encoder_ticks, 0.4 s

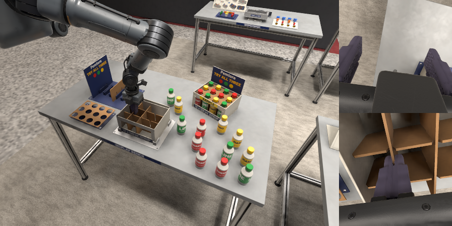R joints 65 54 -120 111 -46 -29 -58, 279 -283 98, -1 0 -100, 28 -96 0, 2. L joints 33 2 28 79 -37 -109 28, 576 392 285, 7 0 -100, 32 -95 2, 94. Torso joints 652. Base. Camera -197 -935 826, 55 48 -68, 66 -75 1
2784,2666,688,3309,1524,1713,1393,2,2419,2074,2362,2944,1631,807,2371,94,652,0,0,2048

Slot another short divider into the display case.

2783,2666,689,3309,1524,1713,1393,42,2419,2074,2362,2944,1631,806,2371,94,652,0,0,2048
